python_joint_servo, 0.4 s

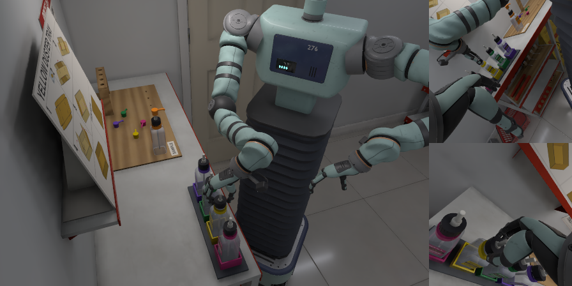R joints 53 -1 -33 67 56 -153 158, 525 -49 178, 0 0 -100, 50 -86 0, 34, tips 12 15 105, 18 62 105, 4 60 105. L joints 66 85 -91 131 78 -30 14, 337 211 182, 0 0 -100, -50 87 0, 81, tips 13 10 103, 18 -89 104, 3 -90 105. Torso joints 402. Base. Camera 1042 192 879, -68 -34 -65, -46 89 1
right.servo_j([0.932, -0.025, -0.574, 1.178, 0.984, -2.667, 2.766])
right.gripper.move(0.034)
right.move_thumb(0.012, 0.015, 0.105)
right.move_index(0.018, 0.062, 0.105)
right.move_middle(0.004, 0.060, 0.105)
left.servo_j([1.145, 1.488, -1.582, 2.288, 1.364, -0.529, 0.241])
left.gripper.move(0.081)
left.move_thumb(0.013, 0.010, 0.103)
left.move_index(0.018, -0.089, 0.104)
left.move_middle(0.003, -0.090, 0.105)
torso.move(0.402)
base.move(0.000, 0.000, 0.000)

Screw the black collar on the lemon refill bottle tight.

right.servo_j([0.923, 0.292, -0.842, 1.505, 0.985, -2.132, 2.087])
right.gripper.move(0.042)
right.move_thumb(0.012, 0.012, 0.105)
right.move_index(0.018, 0.066, 0.105)
right.move_middle(0.004, 0.067, 0.105)
left.servo_j([1.144, 1.487, -1.582, 2.287, 1.363, -0.529, 0.242])
